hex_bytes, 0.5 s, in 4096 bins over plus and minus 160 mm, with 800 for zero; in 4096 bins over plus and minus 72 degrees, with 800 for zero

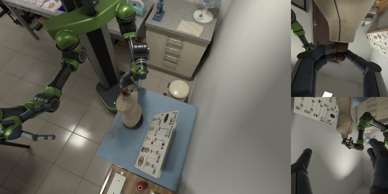R -397 592 164, 81 47 34, -43 9 90, 126, tips 0 -73 146, 12 72 147, -12 71 147. L -95 651 347, -58 22 -79, 81 0 -59, 19, tips 0 18 144, 12 -20 146, -12 -16 146. Base. Camera 1921, 1 91 42, 100 -1 0

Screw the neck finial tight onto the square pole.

80080080080080080000080080080080080080080080080080084A806C878058F6F83800800800800800800800800800800800800
